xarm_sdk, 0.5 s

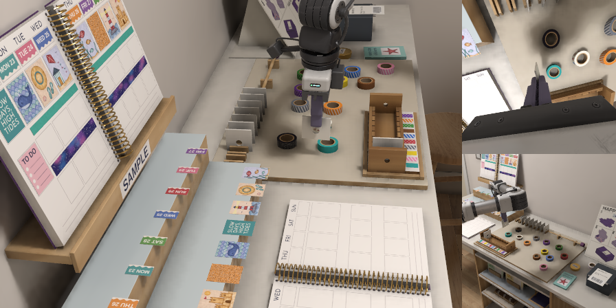R 687 167 105, 5 -6 -100, 14 -99 7, 2. Camera 442 1105 647, 35 -77 -53, -93 -37 -8
arm.set_servo_cartesian([686.8, 167.5, 104.7, 175.9, -2.5, 8.5])
arm.set_gripper_position(19)

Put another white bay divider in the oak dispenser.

arm.set_servo_cartesian([565.5, 142.1, 105.5, 174.5, -2.9, 7.9])
arm.set_gripper_position(4)
